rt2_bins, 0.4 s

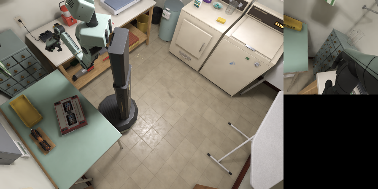R 582 -209 187, 1 0 -100, 97 26 1, 26, tips 22 25 129, 22 88 131, 7 52 89, -13 48 80. Base. Camera -313 718 1359, 0 -45 -89, -99 -13 6

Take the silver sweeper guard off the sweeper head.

0 118 203 122 129 127 140 197 128 128 128 128 128 128 128 128 128 128 128 128 128 128 128
